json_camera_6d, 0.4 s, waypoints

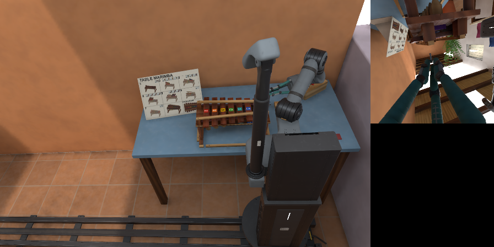R 474 -176 1529, -95 31 5, 30 94 -19, 11. Base. Camera 1329, -15 -67 -73
{"arm": {"position": [0.474, -0.176, 1.529], "rotation": [0.109, 0.168, 0.980, 0.296, 0.935, -0.193], "gripper": 0.011}, "base": [0.000, 0.000, 0.000]}

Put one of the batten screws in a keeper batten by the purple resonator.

{"arm": {"position": [0.471, -0.161, 1.537], "rotation": [0.080, 0.210, 0.974, 0.274, 0.935, -0.224], "gripper": 0.009}, "base": [0.000, 0.000, 0.000]}
